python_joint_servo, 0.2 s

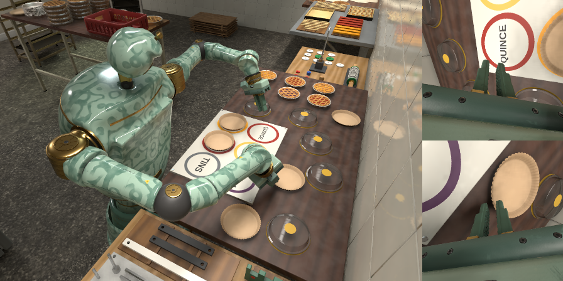R joints 96 2 -93 72 -118 65 -95, 578 132 40, 25 45 -86, 42 75 51, 14. L joints 109 103 -90 125 -111 79 -110, 423 436 124, 47 -17 -87, -82 30 -50, 13. Torso joints 247. Base. Camera 666 -533 790, -34 67 -66, 89 46 0
right.servo_j([1.682, 0.035, -1.620, 1.265, -2.055, 1.127, -1.664])
right.gripper.move(0.014)
left.servo_j([1.906, 1.802, -1.571, 2.189, -1.938, 1.385, -1.919])
left.gripper.move(0.013)
torso.move(0.247)
base.move(0.000, 0.000, 0.000)

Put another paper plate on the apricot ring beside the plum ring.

right.servo_j([1.654, 0.003, -1.628, 1.212, -2.060, 1.101, -1.675])
